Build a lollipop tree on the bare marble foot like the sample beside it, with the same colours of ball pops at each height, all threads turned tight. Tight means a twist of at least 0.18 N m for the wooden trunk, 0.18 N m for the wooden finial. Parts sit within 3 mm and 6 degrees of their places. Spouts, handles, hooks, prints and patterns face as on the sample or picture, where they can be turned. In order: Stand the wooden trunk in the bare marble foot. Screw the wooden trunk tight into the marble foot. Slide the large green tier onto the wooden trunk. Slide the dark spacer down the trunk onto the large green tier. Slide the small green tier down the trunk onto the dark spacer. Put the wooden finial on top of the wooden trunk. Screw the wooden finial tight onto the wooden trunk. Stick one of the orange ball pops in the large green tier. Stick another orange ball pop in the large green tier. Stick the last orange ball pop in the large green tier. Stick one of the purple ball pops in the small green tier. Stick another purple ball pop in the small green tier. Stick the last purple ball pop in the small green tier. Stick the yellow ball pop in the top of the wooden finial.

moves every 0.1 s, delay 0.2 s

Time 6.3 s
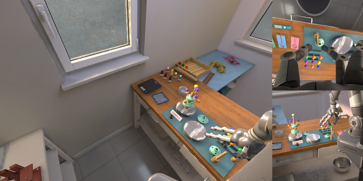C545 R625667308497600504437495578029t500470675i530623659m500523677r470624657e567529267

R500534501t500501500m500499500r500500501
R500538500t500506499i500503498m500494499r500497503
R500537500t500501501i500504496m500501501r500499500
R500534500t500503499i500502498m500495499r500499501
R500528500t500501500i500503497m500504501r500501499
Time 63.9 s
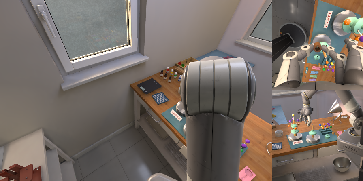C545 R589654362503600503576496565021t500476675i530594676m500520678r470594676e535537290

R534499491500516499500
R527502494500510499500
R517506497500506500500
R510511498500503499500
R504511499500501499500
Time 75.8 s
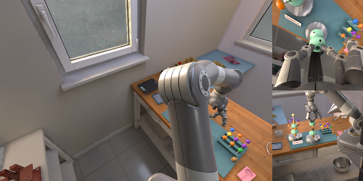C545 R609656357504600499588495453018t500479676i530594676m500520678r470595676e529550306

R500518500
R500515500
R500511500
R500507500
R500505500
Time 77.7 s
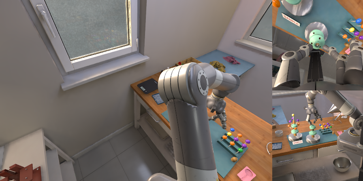C545 R609660356505600499588495453033t500471676i530610668m500527678r470610669e530551307

R519508464500498500500i500507494r500504496
R525515462500497500500r500505496
R529520463500496500500r500505496
R531523465499496500500r500505496
R532524468499496500500r500505496
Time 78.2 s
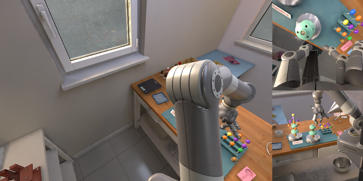C545 R617662339505600499589496455033t500471676i530621661m500527678r470618663e535546303

R532526469500496499500
R533526470500496499500
R533526471500496499500r500502498
R533527473500495500500
R532527476500494500500r500503497e537515508
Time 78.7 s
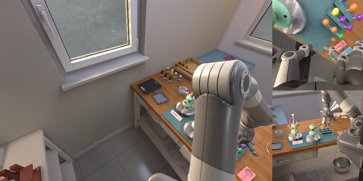C545 R634676321504600499593495463033t500471676i530621661m500527678r470623659e553548307

R531526479500493499500
R526524486500492499500
R521521493500492499500
R514519498500493499500i500505496
R508516502500494499500
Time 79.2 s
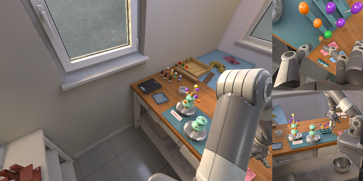C545 R651691309504600499597496475033t500471676i530621661m500527678r470622659e574557310

R503512502
R501508501500499499500i500501499
R500505500
R500501500500500500500
hold
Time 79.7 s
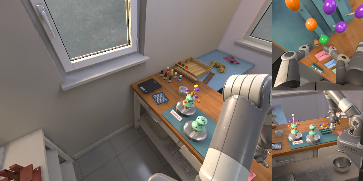C545 R656699309505600499599495484033t500471676i530625657m500527678r470622659e581562312

hold
hold
R500505500
R500511500
R500517500
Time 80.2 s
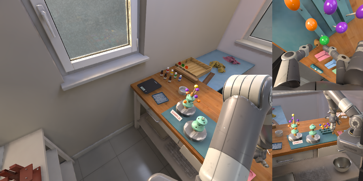C545 R656699309505600499599495484033t500471676i530625657m500527678r470622659e581562312

R500520500t500505500m500495500r500502498
R500517500m500494500
R500510500t500505500m500494500
R499504500t500505500m500494500
Rt500505500m500494500
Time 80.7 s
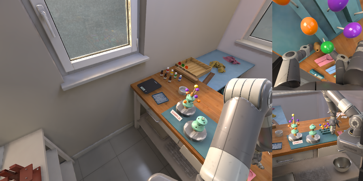C545 R656708309505600499599495484026t500474676i530625657m500523679r470622660e585567313

Rt500502499m500496498
Rt500505498i500496503m500491496r500501499
Rt500509496i500493506m500486494r500496503
Rt500510496i500493506m500485494r500493506
R500497500i500492506r500492506
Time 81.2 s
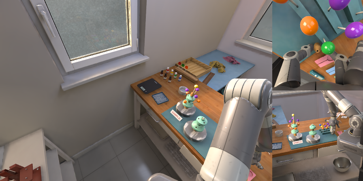C545 R656709309505600499599495484021t500476676i530622659m500520678r470621661e585567314

R500493500i500492506r500494504
R500487500i500492506r500495503
R500484499i500492505r500494504
R500486500i500492505r500493504
R500491500i500492505r500493504
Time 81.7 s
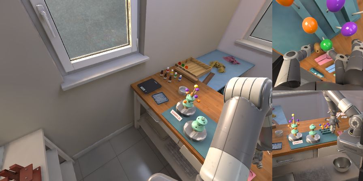C545 R656705309505600499599495484020t500477675i530611668m500520678r470609669e584565313

R500496500i500492505r500496502
Rr500496502
Ri500496502r500496502
hold
R500499500r500496502
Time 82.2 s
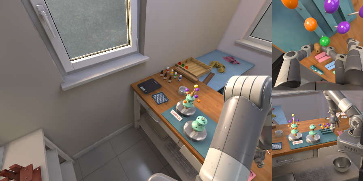C545 R656701309505600499599495484020t500477675i530600675m500520678r470601674e582563312

R499495498500497500500i500499500
R498489495500492500500
R496478492499485500500i500498501r500498501
R494468491499478501500i500497501
R489461493499471501500e484469474
R485457497498466501500
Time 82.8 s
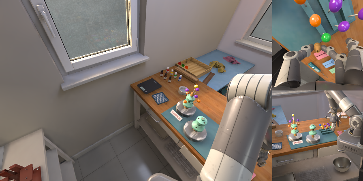C545 R655696307505600499600495497020t500477675i530598675m500520678r470597676e581557308

R480458505498463501500
R477462513498463501500
R474468523498463501500
R471472532498463501500
R470476537499464501500
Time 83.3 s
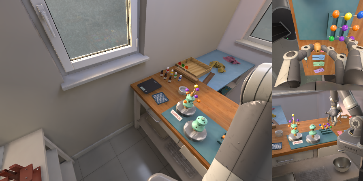C545 R646674308505600500582496557020t500477675i530595676m500520678r470596676e570540291

R470480539499465502500
R470482540500464502500
R470484541501463502500
R470485542501464501500
R471487541501465501500e494500504
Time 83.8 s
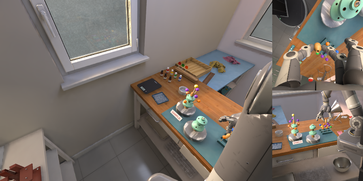C545 R629661328502600501524498597020t500477675i530595676m500520678r470596676e562533282

R473489538501467502500e496501506
R477491534502471502500e498502506
R482493527502477501500
R486495521502482500500
R490501514501488500500
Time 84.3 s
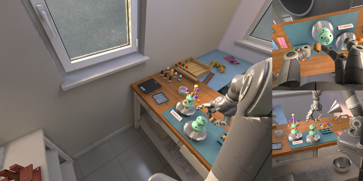C545 R614654350498600504460496592020t500477675i530595676m500520678r470596676e559534283

R495507508501493501500
R498510503
R500508500
R500505500500500500500
hold
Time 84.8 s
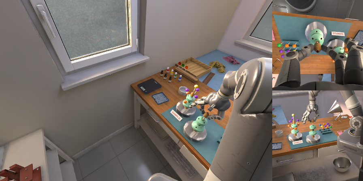C545 R609655357497600505442494581020t500477675i530595676m500520678r470596676e559535286

R500500500
hold
hold
hold
hold
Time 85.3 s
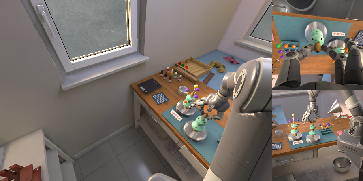C545 R609657357497600505442494581020t500477675i530595676m500520678r470596676e560536287

R500503500
R499507500
R499509500
R500508500500500499500
R500507500
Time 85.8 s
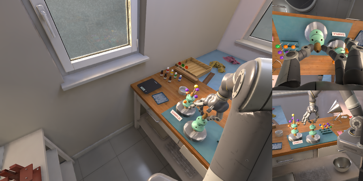C545 R609659357497600505442494581020t500477675i530595676m500520678r470596676e560536288

R500505500
hold
hold
R499500500500522501500
R499499500499544501500
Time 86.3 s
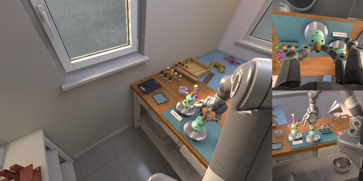C545 R609661357498600505442495581020t500477675i530595676m500520678r470596676e560537289

R499499500499551500500
R499500500500552500500
R499500500501552500500e481503508
R499500500500551500500
R499500500500551500500
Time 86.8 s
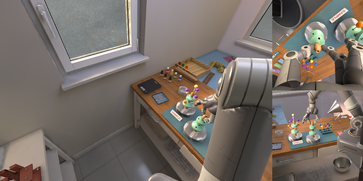C545 R609661357501600505521495598020t500477675i530595676m500520678r470596676e555537291

R499500500500552500500
R499500500500552500500
R499500500500551500500e478512516
R499500500500551500500
R500500500500552500500
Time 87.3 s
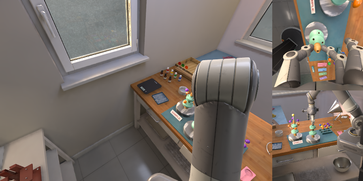C545 R609661357505600502594495535020t500477675i530595676m500520678r470596676e544541297

R500500500500552500500
R500500500500551500500
R500500500500551500500e480523520
R500500500500551500500
R500500500500551500500
